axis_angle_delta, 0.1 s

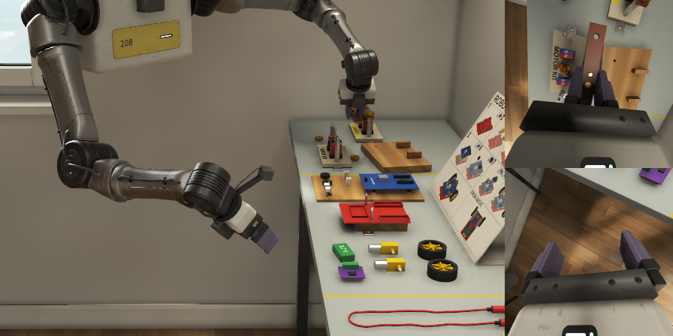R 596 -153 905, 6 67 -74, 99 -15 -5, 94. L 323 542 962, -34 33 -88, 69 73 1, 21. Base. Camera 1554 -1152 1557, -65 68 -35, 72 69 0

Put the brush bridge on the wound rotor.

right position: 0.0 0.0 0.0
left position: -3.0 -2.5 0.0; rotation: 0.00 0.00 -1.00 1.5; gripper: 0.0
base: 0.0 0.0 0.0
